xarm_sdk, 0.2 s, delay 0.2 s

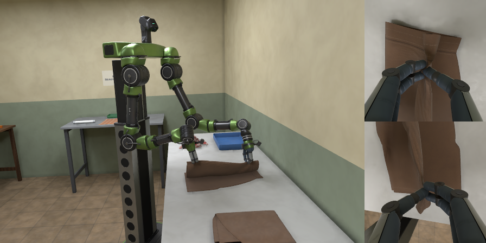R 351 -75 150, 12 28 -95, 52 -83 -18, 0, tips 0 -3 141, 12 5 144, -12 6 144. L 623 156 89, -2 16 -99, 53 -83 -15, 0, tips 0 5 141, 12 -6 144, -12 -7 144. Base. Camera 909 -1458 709, -40 89 -21, 91 40 -4
right.set_servo_cartesian([350.9, -75.5, 149.7, -169.1, -14.1, 29.2])
right.set_gripper_position(0)
right.move_thumb(0.0, -3.4, 141.0)
right.move_index(11.5, 5.4, 143.9)
right.move_middle(-11.5, 6.3, 144.3)
left.set_servo_cartesian([623.3, 156.4, 88.8, -171.5, -4.3, 32.1])
left.set_gripper_position(0)
left.move_thumb(0.0, 4.6, 141.4)
left.move_index(11.5, -6.4, 144.4)
left.move_middle(-11.5, -6.6, 144.0)
base.move(0.0, 0.0, 0.0)

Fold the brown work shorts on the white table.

right.set_servo_cartesian([364.0, -101.3, 97.1, -171.0, -13.6, 29.2])
right.move_thumb(0.0, 14.8, 130.2)
right.move_index(11.5, -10.3, 135.8)
right.move_middle(-11.5, -10.1, 136.1)
left.set_servo_cartesian([630.5, 142.9, 62.8, -166.4, -3.8, 33.4])
left.move_thumb(0.0, -13.5, 130.5)
left.move_index(11.5, 10.2, 136.3)
left.move_middle(-11.5, 8.4, 136.7)
